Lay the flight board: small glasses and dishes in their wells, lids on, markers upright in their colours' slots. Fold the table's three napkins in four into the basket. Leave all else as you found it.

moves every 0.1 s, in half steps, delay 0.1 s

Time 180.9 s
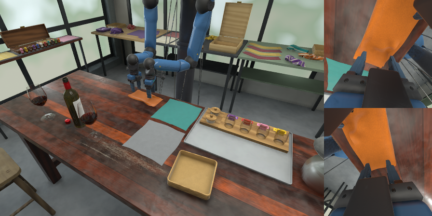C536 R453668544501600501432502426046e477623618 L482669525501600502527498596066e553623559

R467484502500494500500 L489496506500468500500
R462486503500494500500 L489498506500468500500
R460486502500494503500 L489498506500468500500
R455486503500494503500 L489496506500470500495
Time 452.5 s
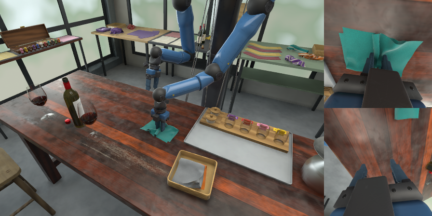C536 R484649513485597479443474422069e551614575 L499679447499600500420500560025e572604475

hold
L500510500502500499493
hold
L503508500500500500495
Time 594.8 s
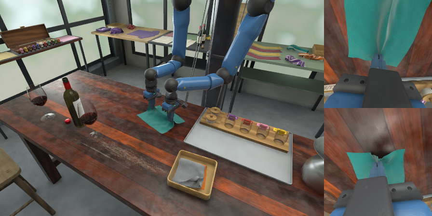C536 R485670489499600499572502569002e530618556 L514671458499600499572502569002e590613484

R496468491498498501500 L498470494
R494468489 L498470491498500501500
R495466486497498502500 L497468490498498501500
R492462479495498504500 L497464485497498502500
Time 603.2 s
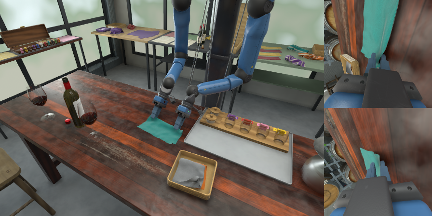C536 R488675467459574447544567560022e536617573 L521675441459574447544567560022e621618494

R496494495 L496494495
R498494497
R500496500 L500498500
R505496506 L506494508
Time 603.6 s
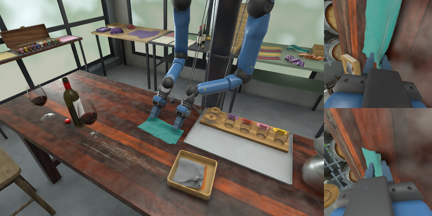C536 R487674466460574447544567560023e536617572 L521674441460574447544567560024e620618494

R511492514 L511490514
R513488518 L513488518
R513488521 L514488519
R511488522 L513484518502498499500
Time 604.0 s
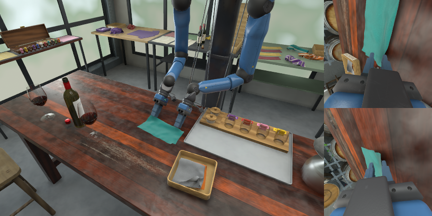C536 R489672469460574447544567560023e537616575 L523672444460574447544567560024e623618495

R508486524504498499505 L508480514507494500507
R500480530510494497500 L504478512516488498500
R494474542516492495511 L500474510522482499513
R489466553521488495500 L496470508523480498500
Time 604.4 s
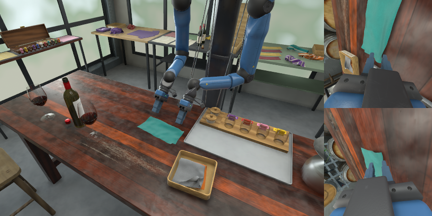C536 R490668476462578449543563565028e539615580 L525667447464579451540561568024e624618495

R486462558522486493506 L493470508525480497512
R482464560522486493500 L492474506526480498500
R480468557524486495506 L490476503524480499505
R482474550522480499500 L487482499522478499500
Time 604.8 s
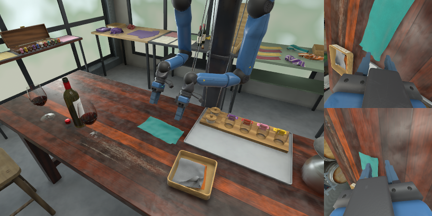C536 R487660488471587459538549578046e544614581 L523661448471588461528546584047e618618493

R482478546518476501507 L486488501518476497504
R482480546517474500500 L486490501514472499500
R482480546517474500506 L486492498513470501505
R481482549517474503500 L486496498512470499500
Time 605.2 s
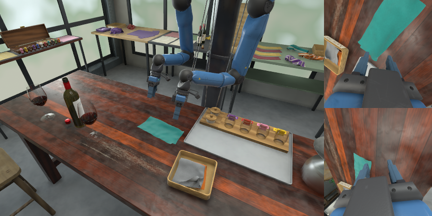C536 R483655499478592467522538590059e548614578 L520658448478592468511535593056e609618491

R481482549517474503507 L483496497512470499504
R481482549518474501500 L482498499512472499500
R482482546517474500503 L480500497510472500504
R484486539514478502500 L480500497510470500500
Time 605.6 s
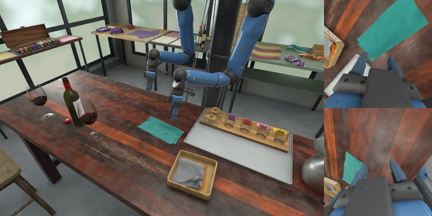C536 R479651510482595475503526596070e550615573 L516658448486595472490526596064e601616488

R487488529511484502500 L480500497512470499504
R493494518507490500500 L480500497512470499500
L480500497512470499505
L480500497513472501500
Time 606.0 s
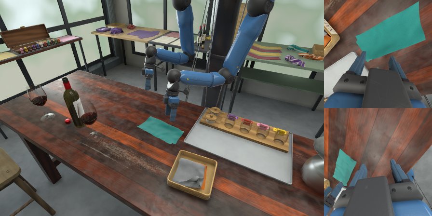C536 R476649515485597479492520598069e549615570 L512658447492597478467518593073e592614485

L480500497513472501504
L480500497512470499500
L480498497510470500504
L479498498510470500500
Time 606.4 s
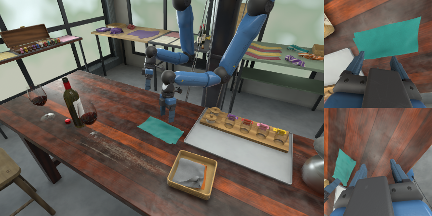C536 R476649515485597479492520598069e549615570 L507658446497599486447510584081e585611482

L480500500512472499505
L479500498513472501500
L479500498511470502504
L480498497510470500500
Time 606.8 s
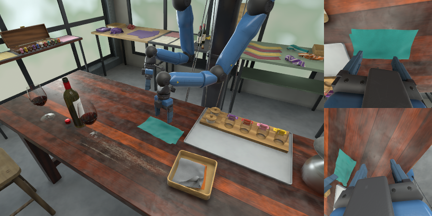C536 R476649515485597479492520598069e549615570 L503658446499600494429503571090e578608478

L483498497510474500500
L490500500507486500500
hold
L500500500500500500500
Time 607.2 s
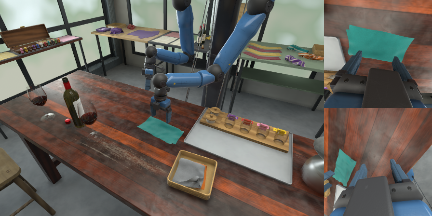C536 R476649515485597479492520598069e549615570 L500659446500600500419500559090e574605476

L500498500
hold
hold
L500512500
L500524503
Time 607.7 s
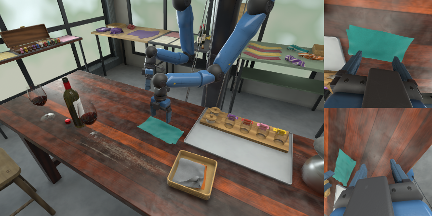C536 R476649515485597479492520598069e549615570 L500658446500600500419500559090e574605476

L500534503
L498542504
L498546504
L498542501
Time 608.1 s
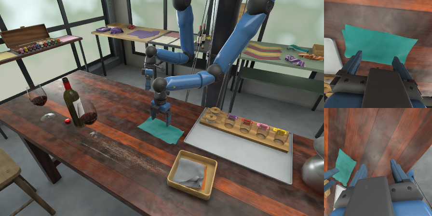C536 R476649515485597479492520598069e549615570 L499666446500600500420500559090e574605476

L498530501
L498520501
L500516500
L500514500
